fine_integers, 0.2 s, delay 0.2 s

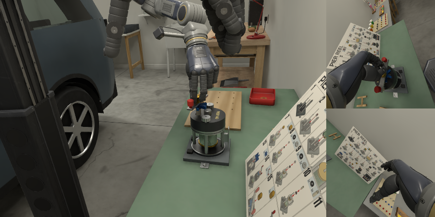R 368 -395 1247, 0 0 -100, 100 0 0, 96, tips 15 -12 123, 21 106 124, 4 106 125, -13 107 122, -28 104 102. L 411 -19 1033, 0 -1 -100, -17 99 -1, 0, tips 28 -50 119, 25 -57 125, 5 -56 125, -10 -43 56, -22 -42 51. Base. Camera 387 -644 1288, -11 90 -42, 99 8 -8
36846,-39454,124739,-22182,-22185,-7,9600,1493,-1203,12306,2112,10564,12424,394,10632,12532,-1255,10668,12163,-2816,10435,10223,41069,-1921,103291,2698,-31268,209,0,2770,-4970,11877,2480,-5674,12504,541,-5629,12452,-993,-4294,5598,-2192,-4185,5077,0,0,0

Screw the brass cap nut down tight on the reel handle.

36881,-39285,124777,-22189,-22193,7,9600,1492,-1201,12307,2112,10562,12425,393,10631,12533,-1256,10666,12164,-2816,10434,10224,41060,-1765,103251,2696,-31256,183,45,1916,-6125,11305,2075,-4155,11901,538,-4349,11832,-1010,-4278,5585,-2122,-4104,5145,-1,9,2
